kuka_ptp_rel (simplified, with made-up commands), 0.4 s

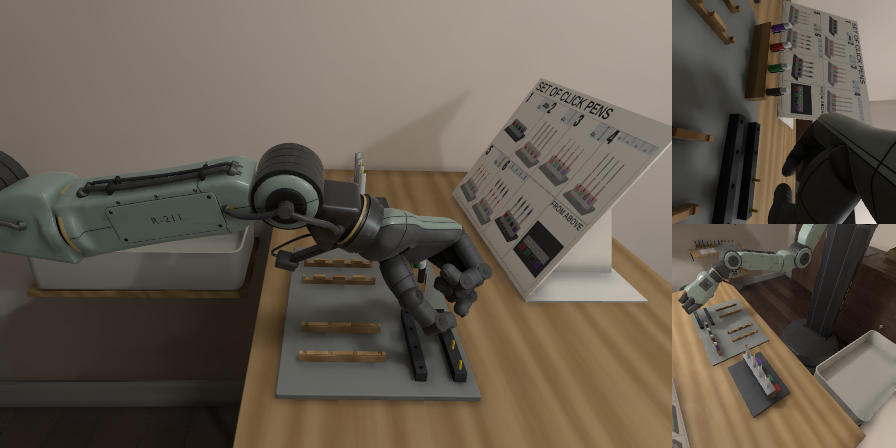R joints 14 23 79 11 -43 -68, 796 -168 883, 46 -54 -70, 81 59 8, 3, tips 22 40 129, 24 72 131, 8 52 90, -14 48 80. Torso joints 662. Camera 544 -578 1225, 20 88 -43, 98 -21 3

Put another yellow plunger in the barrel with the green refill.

PTP_REL {A1 -0.03, A2 -0.10, A3 -4.16, A4 0.56, A5 4.15, A6 -0.20}
